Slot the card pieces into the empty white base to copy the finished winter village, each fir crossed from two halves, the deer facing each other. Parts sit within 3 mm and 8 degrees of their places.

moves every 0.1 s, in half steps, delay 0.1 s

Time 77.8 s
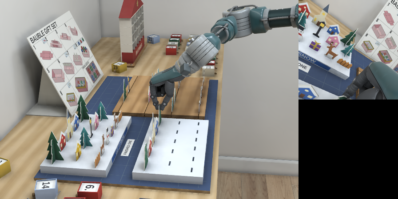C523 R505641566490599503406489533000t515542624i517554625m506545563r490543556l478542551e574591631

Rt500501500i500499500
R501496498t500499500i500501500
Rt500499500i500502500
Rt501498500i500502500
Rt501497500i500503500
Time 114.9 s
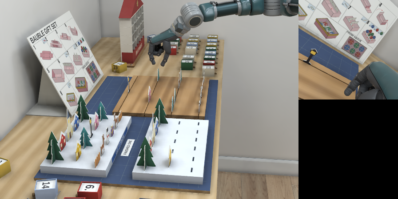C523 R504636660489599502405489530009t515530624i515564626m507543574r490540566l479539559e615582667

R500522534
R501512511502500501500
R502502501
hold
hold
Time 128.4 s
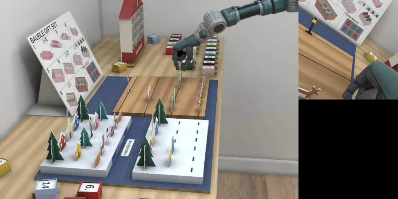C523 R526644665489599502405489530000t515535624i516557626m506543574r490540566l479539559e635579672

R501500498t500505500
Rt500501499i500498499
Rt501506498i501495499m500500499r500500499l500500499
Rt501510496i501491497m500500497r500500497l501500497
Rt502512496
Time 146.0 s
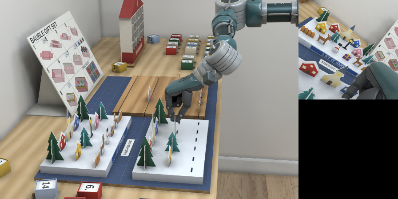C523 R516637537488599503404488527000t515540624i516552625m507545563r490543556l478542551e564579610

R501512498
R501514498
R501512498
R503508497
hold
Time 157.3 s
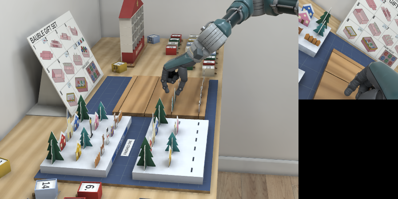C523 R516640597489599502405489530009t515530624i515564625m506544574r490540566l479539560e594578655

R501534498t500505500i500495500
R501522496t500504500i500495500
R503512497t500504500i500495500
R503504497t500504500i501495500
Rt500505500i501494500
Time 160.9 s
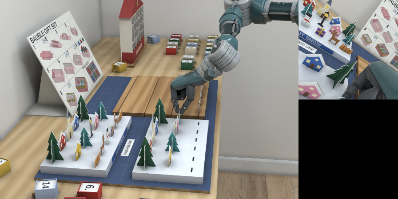C523 R520644567487599504406487531000t515540624i517552625m506545563r490543556l478542551e575582635

hold
hold
Rt501505498i500495498
R501498498t499500500i500499500
Rt500499500i500501500
Rt500498500i500501500
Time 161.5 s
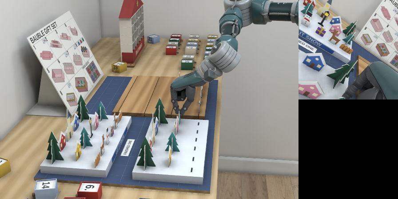C523 R520645567487599504406487531000t515539624i516553626m506545563r490543556l478542551e575582635

Ri500502500
Rt500497500i500503500
Rt500492500i499509500m500499504r500498504l500499503
Ri499509500
R503488497m500499508r500498507l500498506
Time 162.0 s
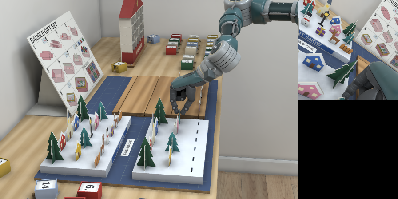C523 R520645567487599504406487531001t515535624i517557626m506545564r490543557l478541551e575582635

R503470497i499503500m500500505e502480504
R501460520m500501504r500500504l500500503e514476520
R501464551m500500502r500500502l501500502e535474548
R501478585498500499500m500500503r500500502e555482568
R499486605e570484579
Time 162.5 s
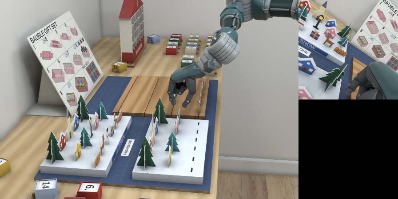C523 R520638571487599504406487531009t515530624i515564626m507544571r490541564l478540558e578578639

R499492615498500499500r500500501l500500501
R499496615498498499500
R497498611
R499502605498500499500e573498550
R499506587e558496537
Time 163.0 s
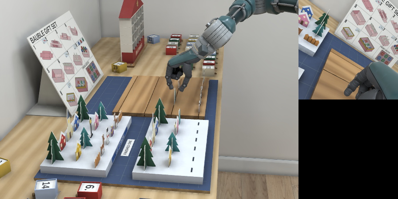C523 R519637599488599503406488531009t515530624i515564626m507544574r490541566l478539559e597576657

R500510564
R501510535
R501506514
hold
hold
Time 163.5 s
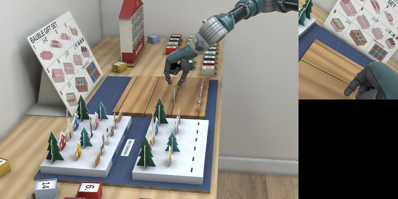C523 R518639614489599502406489531009t515530624i515564626m507544574r490541566l478539559e606576663

R503500497i500498500
R503514497t500505500i500494500
R503526497
R503530497i501493500
R503520497t500504500i501494500
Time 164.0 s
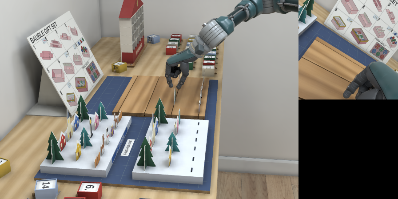C523 R518642614489599502406489531003t515534624i516559626m507544574r490541566l478539559e606577663

R503510497t500504500i501493500
R501504498t500504500
Rt500504500m500500501
Rt500501499i500498499
Rt501505498i501494498m500500499
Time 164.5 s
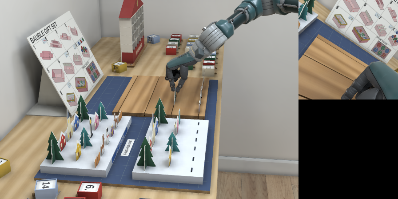C523 R518645614489599502406489531000t515537625i517551626m507544574r490541566l478539559e606579663

Rt501510497i501491497m500500497r500500497l500500497
Rt501512496i501491497l501500497
R503498497m500500497r500500497
R503496497m500500497r500500497l501501498
R501488496500498500500t502510497m500500497l501501498
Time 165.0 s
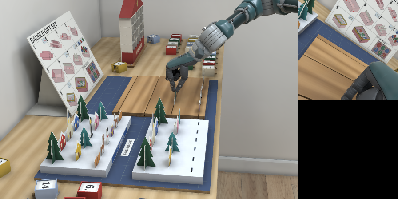C523 R518645614489599502406489531000t515538624i517550625m507544571r490541562l479539556e606579663

R502472494500496500500m500500497r500500497l500500498
R503460479500482500500m500500497r500500497l500500498
R504460456500460500500
R501464438500440500500m500500497r500501497l500501498
R500468429499432502500
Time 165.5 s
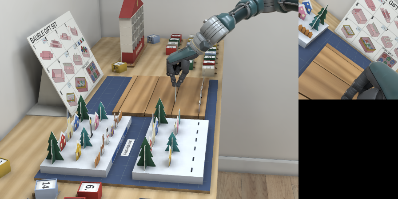C523 R519638608489599500402489513000t515538624i517550625m507544566r491541558l479540553e607577663

R502472428499432502500
R502474428499432502500m500501498r499501499l500501499
R502474428500432500500e479468487
R502474428500430500500e470470482
R502476428500430500500e467476480
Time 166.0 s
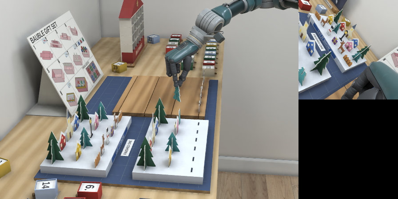C523 R519631590490599494411489456000t515538624i517550625m507545563r490542556l478542551e605573662

R502480428499430502500
R502478428499432502500
R503480426500430500500
R502488433498436499500
R503500444497448500500
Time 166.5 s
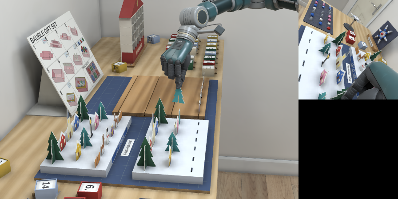C523 R519626573495599490451488414000t515538624i517550625m507545563r490542556l478542551e594571655

R503506463499466502500
hold
R502498494500496500500
hold
hold
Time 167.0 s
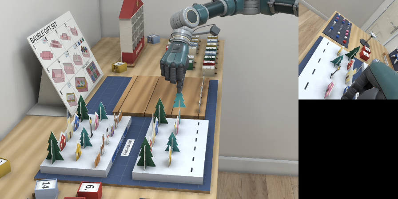C523 R520626567497599488469487406000t515538624i517550625m507545563r490542556l478542551e588576650

hold
hold
R501500498
R501502498
Rt503511496i501493497r500501499
R501500498
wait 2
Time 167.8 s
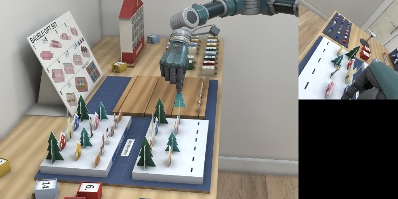C523 R519627567497599488469487406000t516539624i517551625m507545563r490543556l478542551e588576650

R504506498502494504500t502509497i502490496
R505514497501490508500
R505522497
R503524497500496503500
R501524498500496500500e494506495
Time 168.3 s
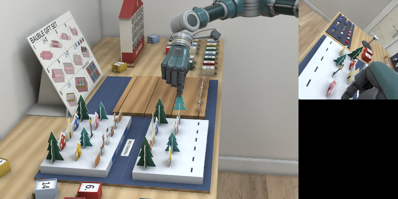C523 R520630567494599487474486405000t516539624i517551625m507545563r490543556l478542551e588578650

R501520498500494500500e495506496
R501512498e498506496
Re497506497
hold
hold
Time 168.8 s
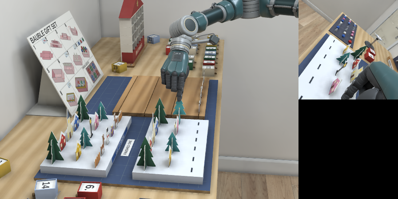C523 R520634567495599487476486404000t516539624i517551625m507545563r490543556l478542551e587579650

hold
hold
R501510498
R501522498499502502500
R501530498
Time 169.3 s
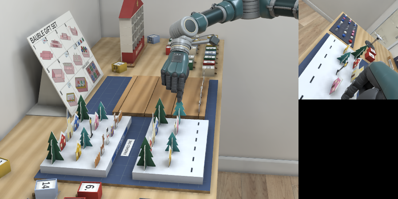C523 R520635567495599487476486404000t516539624i517551625m507545563r490543556l478542551e587579650

R503528497500500503500
R503522497
R503516497
R501508498
hold
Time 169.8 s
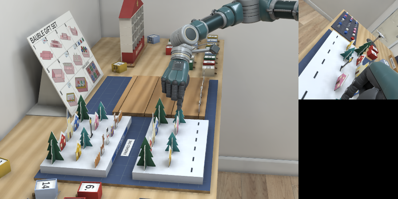C523 R519640567493599487476486404000t516539624i517551625m507545563r490543556l478542551e588583650

hold
Rt500504499i500495499
R503500497t500499500i500499500
Ri500501500
Rt500498500i500501499
R501500498t500498500i500502500
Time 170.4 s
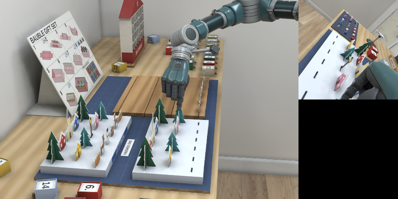C523 R519640567493599487476486404000t515538624i517552626m507545563r490543556l478542551e588583650

Rt501497500i500503500
Rt500491500i499511500m500498503r500499504l501498502
Rm500498505r500499503l501497503
Rt500496501m500499508r500498507l500498505
R503498497i499503500r500499504
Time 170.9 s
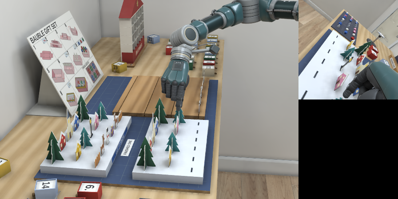C523 R519641567493599487476486404007t515530624i516561625m507543566r490542558l479540553e588583650

Rt500501500m500500504l500500503
Rm500500502r500500502
Rm500500502r500500502l501500502
Rt500499500m499500502r500500502
Rr500500502l500500502
R503488497m500501501
R503470497l500500501
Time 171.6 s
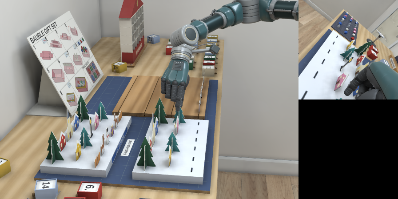C523 R519640567493599487476486404009t515529624i515565625m506543573r490541565l478539559e588583650

R508462515500512500500
R519470548500530500500
R532488583501550498500e578466562
R540500603500560497500e595466564
R542508608500566497500e604472560
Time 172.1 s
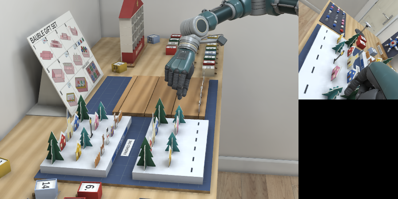C523 R523635578491599489454486412010t515529624i515565625m507544574r490541566l478539559e596578657

R542512608500566497500e606486552
R542512605500568497500
R542512608500568497500
R541512609500568497500
R541514609500566497500
